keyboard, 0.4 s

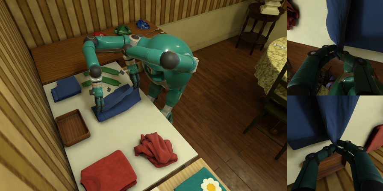R -277 871 753, 2 89 -45, 53 -39 -75, 0, tips 0 -7 146, 12 11 146, -12 8 148. L -56 810 907, 18 94 -28, -50 34 80, 0, tips 0 11 145, 12 -4 146, -12 -4 146. Base. Camera 958, 0 71 71, 100 1 0

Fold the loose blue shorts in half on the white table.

R> a12 f8 w19 k5 q1 l4 L> a26 f25 w41 k6 l4
